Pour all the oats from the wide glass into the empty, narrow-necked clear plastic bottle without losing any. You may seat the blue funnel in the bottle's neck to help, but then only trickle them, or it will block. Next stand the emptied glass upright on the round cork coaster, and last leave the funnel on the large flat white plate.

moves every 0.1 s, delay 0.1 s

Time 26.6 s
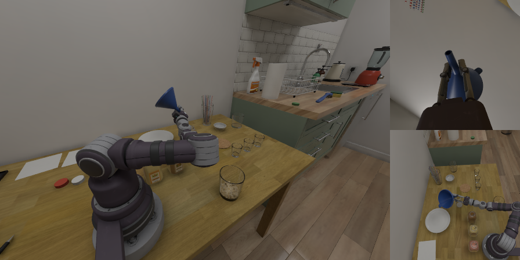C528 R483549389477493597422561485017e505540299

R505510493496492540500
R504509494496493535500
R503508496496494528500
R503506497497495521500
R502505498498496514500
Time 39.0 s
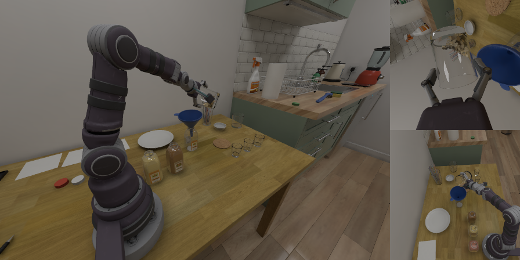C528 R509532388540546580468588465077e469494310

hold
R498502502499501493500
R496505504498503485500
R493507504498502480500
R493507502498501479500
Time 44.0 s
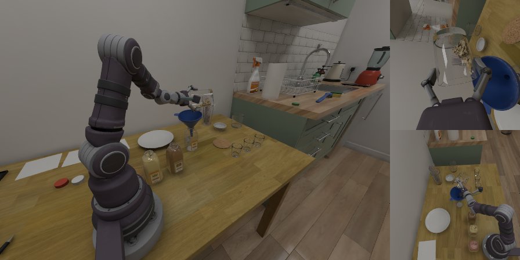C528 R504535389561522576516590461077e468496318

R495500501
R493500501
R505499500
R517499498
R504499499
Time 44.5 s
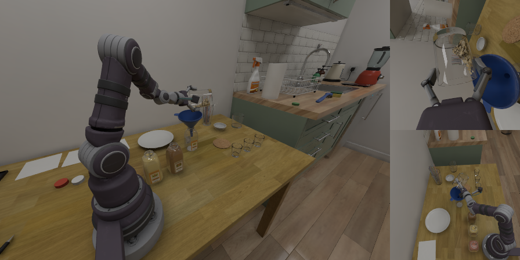C528 R505535389561523576516590461077e468496317

R484500501501500499500
R492500501
R513500499
R507499499
R487499501
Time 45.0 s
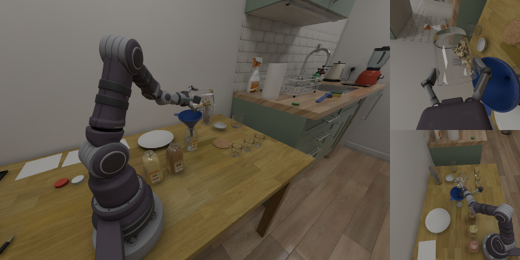C528 R505535389561522576517591461077e468496318

R493499501
R513499499
R506499499500500499500
R487499501
R493500501
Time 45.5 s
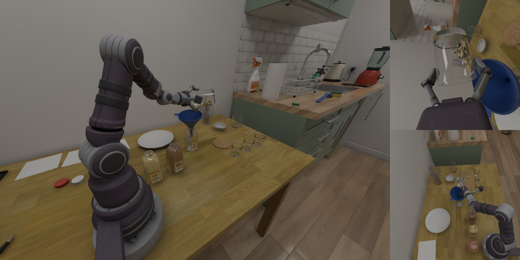C528 R503535389561522576517591461077e468496318

R513500499
R506500499
R487499501
R494499501
R513499499
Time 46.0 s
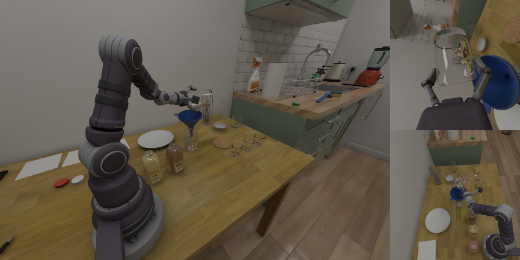C528 R502535390561522576517591461077e467496318

R506499499500500499500
R486499501
R493499500
R513500499
R507500499
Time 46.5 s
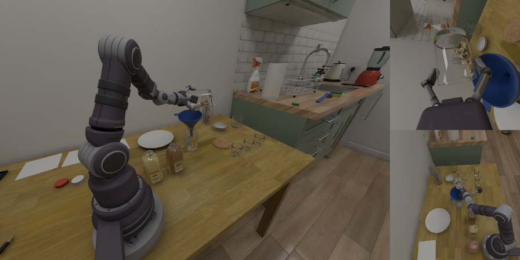C528 R504535389561521577517590461077e468496318

R487499501
R494499501
R513499499
R506500499
R486499501
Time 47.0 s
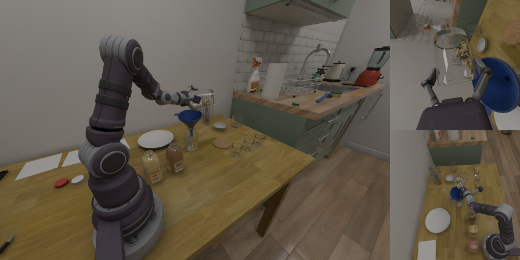C528 R505535389561521576517590461077e468497318

R493499501500500499500
R513499499
R507500499
R487499500
R494499500
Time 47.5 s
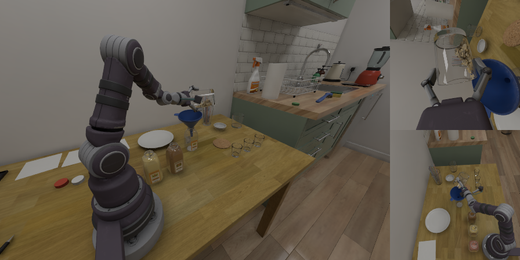C528 R503535389561521576518590461077e468497318

R513499499
R506500500
R486500501
R494499500
R514499499
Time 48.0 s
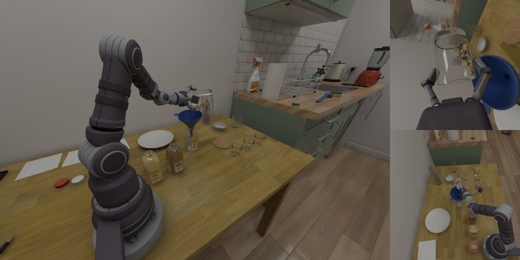C528 R502535389561521576518590461077e467497318

R507499499500500499500
R486499501
R489499501
R509499499
R513500499
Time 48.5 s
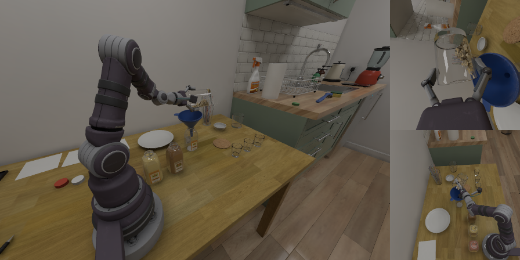C528 R503535389561521576518590461077e468497318

R503499499
R495499500
hold
hold
hold
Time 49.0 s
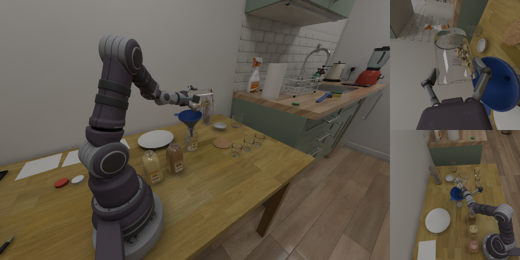C528 R504535389561521576518590461077e468496318

hold
hold
R496500502501500499500
R495501503502499499500
R507501505503499500500
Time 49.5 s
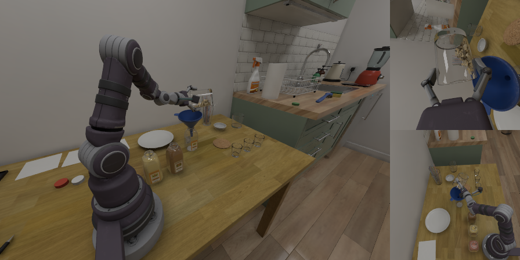C528 R503535390561520577519590462077e468497319

R519500504503498500500
R505499501503499500500
R485499498503499500500
R493499499503499500500
R513500502503498499500
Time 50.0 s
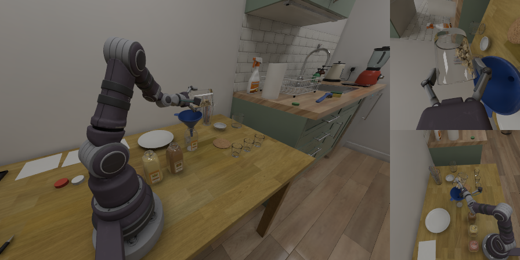C528 R503535390559517579519592466077e469497319

R506500501503499499500
R487499498503499500500
R494499499503499500500
R513499502503498500500
R506500501503499500500
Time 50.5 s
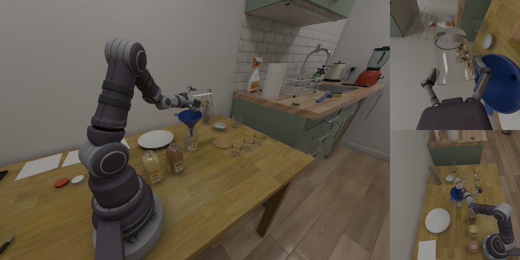C528 R505536391558514581519593470077e470498319

R487499498503499500500
R494500499503498500500
R513499502503498499500
R506499501503499499500
R487499498503499499500
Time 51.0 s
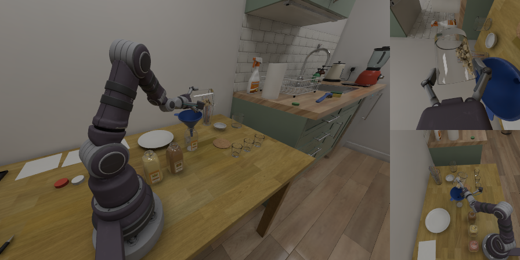C528 R506536391556510582520595475077e472498319

R494500500503499500500
R513500503503498500500
R506500501503499500500
R487499497503499500500
R494499499503499500500
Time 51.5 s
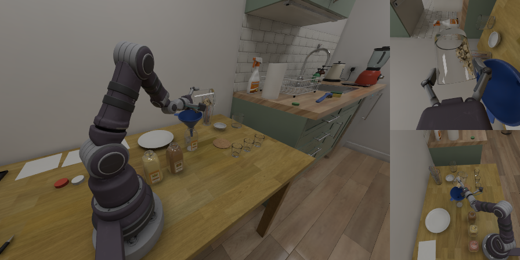C528 R504536391554507584520596479077e472499320

R514499503503498500500
R507499501503499500500
R487499497503499499500
R494499499502499499500
R513499503
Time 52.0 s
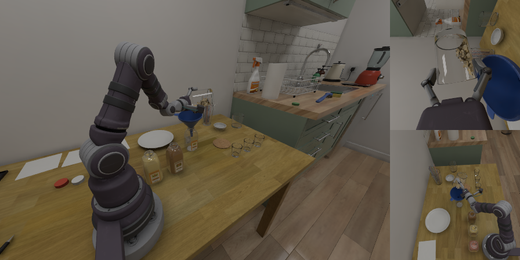C528 R503536391553503585520597484077e472499320

R506499501
R486499497
R494499499
R513499503
R506500501
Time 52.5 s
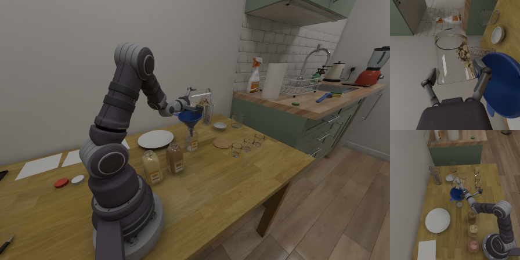C528 R505536391552503585520597484077e473499320

R487499497501500499500
R494499499
R513499502
R506499501
R486499497
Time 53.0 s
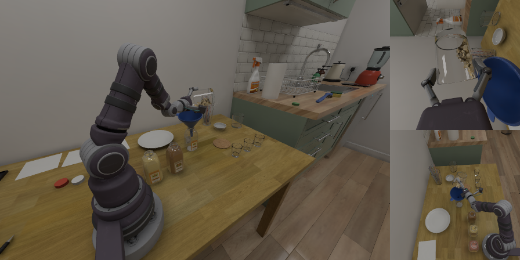C528 R506536391552502585521597485077e474500320

R493499499
R513499503
R506500501500500499500
R486500497
R491499498
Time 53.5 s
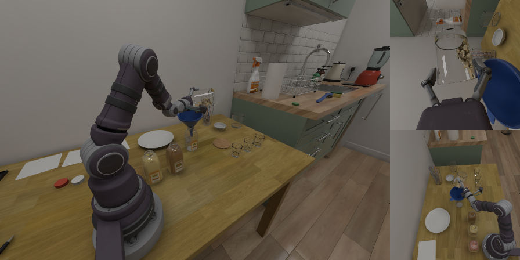C528 R504536391552502585521596484077e473499320

R509498502
R512499502
R502499500501500499500
R495499499
R496499499
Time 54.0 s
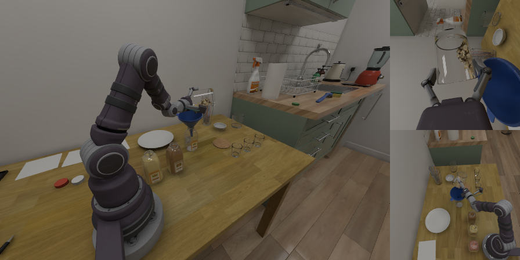C528 R504536391552502585522596485077e474500320

hold
hold
hold
hold
R495500500
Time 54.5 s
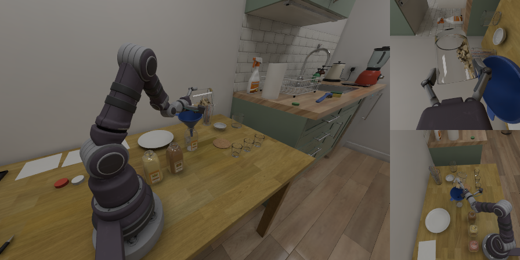C528 R504535391552501585522596485077e474499320

R493500500
R505500502
R517500504501500499500
R504499500
R484499496
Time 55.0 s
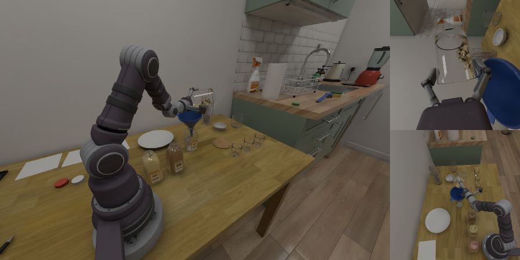C528 R506536391552501585522596486077e475500321

R493499498
R513499503
R506499501501500499500
R486499497
R493499499
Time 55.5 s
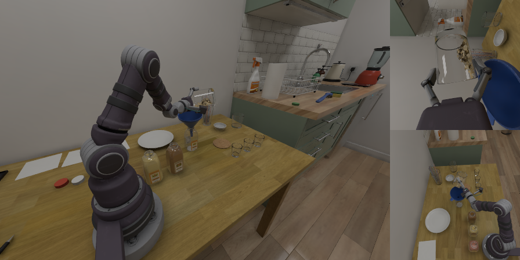C528 R504536391552500585522596486077e474500321

R513499503501499498500
R506499501
R487499497
R493499499
R513499503501500499500
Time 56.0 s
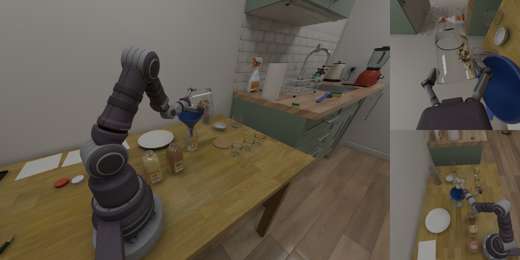C528 R502536391552499586524596487077e475500321

R507499501
R486499497
R491499498501500500500
R513499503
R511499502
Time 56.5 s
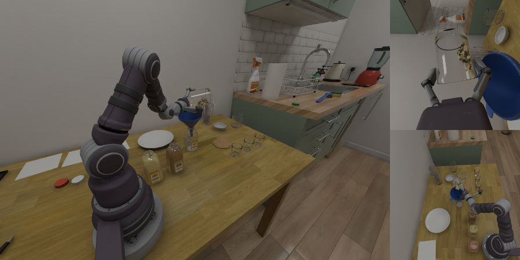C528 R504536391552498585524596488077e476501321

R488499497
R487499497
R509499502501500499500e499500501
R515499503
R495499499
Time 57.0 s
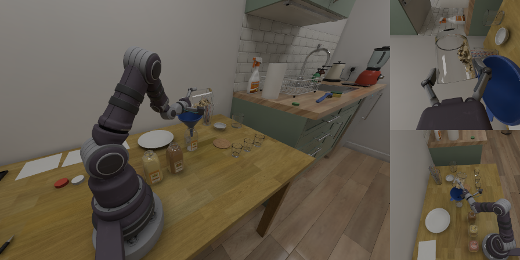C528 R506536391552497585524596488077e475501321

R483499496
R499499500
R516498504501499499500
R505498501e499499500
R484499496e490499505
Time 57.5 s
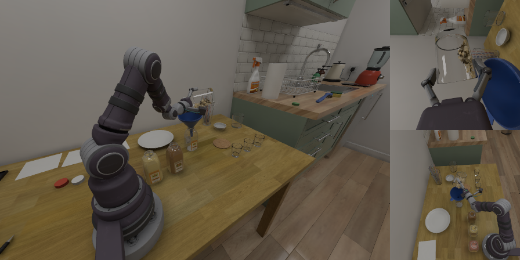C528 R505536391552497586524596489077e475501321

R491499498e492499504
R513499503
R512499503
R490499498
R486499497
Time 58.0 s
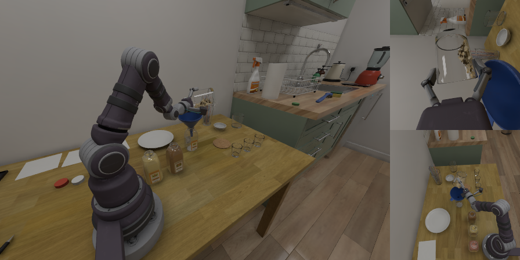C528 R504536391552497586524596489077e474501322

R506499502
R515499503
R498499499e497499501
R484498496e491499504
R497499500
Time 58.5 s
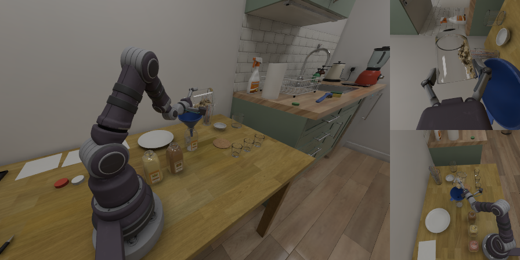C528 R503536391552497586525596489077e473500323

R516499504
R508499501
R485499496
R487499497
R507499502501500499500
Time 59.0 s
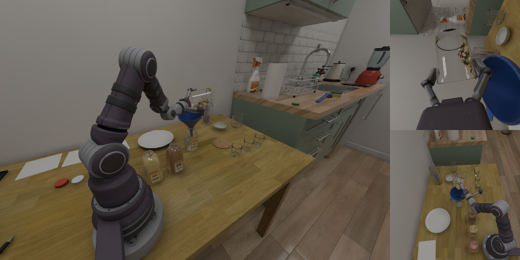C528 R502536390552497586525596489077e473500323

hold
R504498501
R496498499
hold
hold
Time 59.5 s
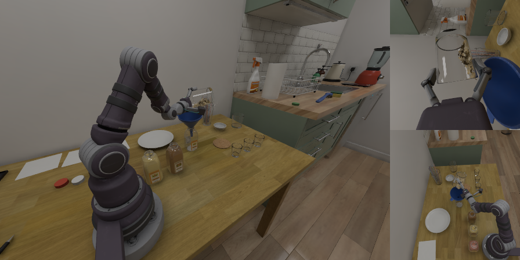C528 R504535391552496586525596489077e473500322

hold
hold
hold
R495500499
R493500499502500500500
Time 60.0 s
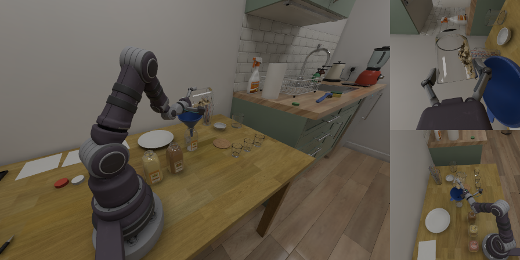C528 R503535391552496586525596489077e473501322

R504500502
R517499505502499500500
R508499502502499499500
R488499496502499499500
R480499495
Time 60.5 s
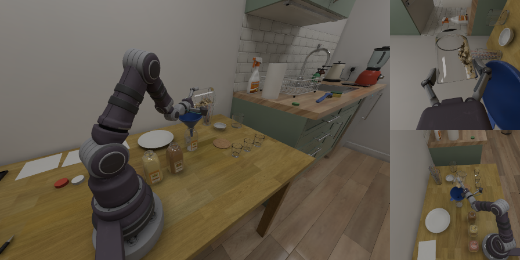C528 R504536391551494586525596492077e474501323

R497499500502499500500
R518499505502500500500
R517498504503500500500
R499498499
R481499495
